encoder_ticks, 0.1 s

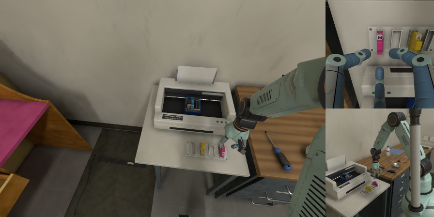R joints 6 23 120 2 28 -68, 395 -41 111, 0 0 -100, 49 87 0, 38, tips 0 -27 146, 24 14 147, -23 13 146. Torso joints 249. Base. Camera 49 219 751, 62 8 -78, 13 -99 0
2112,2312,3408,2071,2369,1276,38,0,-27,146,24,14,147,-23,13,146,249,0,0,2048

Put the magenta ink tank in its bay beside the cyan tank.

2113,2325,3415,2064,2349,1286,38,0,-26,146,24,14,147,-23,13,146,249,0,0,2048
